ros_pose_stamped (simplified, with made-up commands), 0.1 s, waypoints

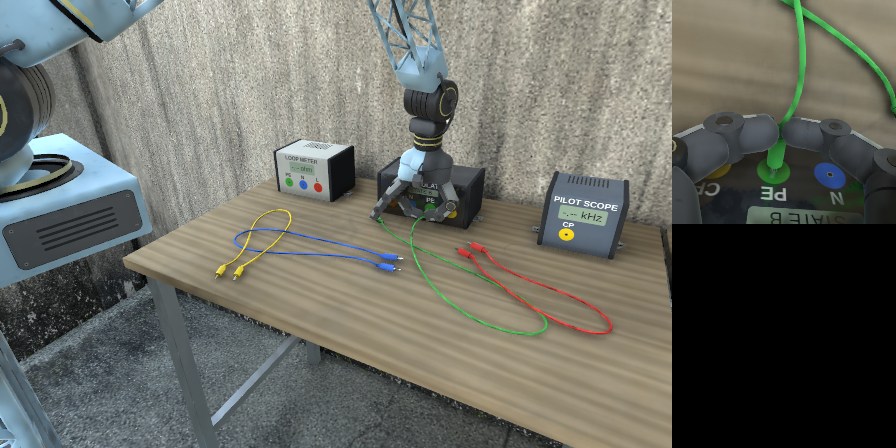R 758 -146 36, 5 6 -100, -36 93 3, 1, tips 0 -16 158, 30 109 169, 0 9 161, -30 108 169. Camera 15 -661 489, 60 66 -46, 72 -69 -5
pose: {position: {x: 0.7580, y: -0.1456, z: 0.0356}, orientation: {x: -0.185, y: 0.982, z: 0.023, w: 0.031}}
gripper: {position: 0.0013}
thumb: {thumb_x: 0.0000, thumb_y: -0.0160, thumb_z: 0.1581}
index: {index_x: 0.0303, index_y: 0.1085, index_z: 0.1691}
middle: {middle_x: 0.0000, middle_y: 0.0086, middle_z: 0.1607}
ring: {ring_x: -0.0303, ring_y: 0.1083, ring_z: 0.1691}

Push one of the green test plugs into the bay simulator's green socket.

pose: {position: {x: 0.7636, y: -0.1415, z: 0.0375}, orientation: {x: -0.186, y: 0.982, z: 0.023, w: 0.031}}
gripper: {position: 0.0000}
thumb: {thumb_x: 0.0000, thumb_y: -0.0128, thumb_z: 0.1566}
index: {index_x: 0.0303, index_y: 0.1155, index_z: 0.1641}
middle: {middle_x: 0.0000, middle_y: 0.0027, middle_z: 0.1577}
ring: {ring_x: -0.0303, ring_y: 0.1153, ring_z: 0.1641}
